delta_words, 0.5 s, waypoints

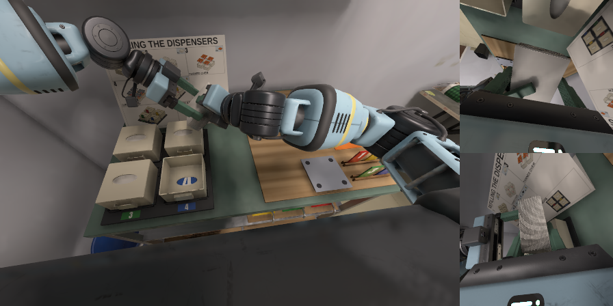R -62 271 353, -56 45 70, 70 71 10, 40. L -92 272 359, 69 72 10, -15 1 99, 90. Base. Head -8 55. Camera 1302, 0 82 57, 100 0 0

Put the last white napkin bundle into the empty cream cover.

R near 1 tipaway 0 open 22 L away 1 tipaway 0 close 13
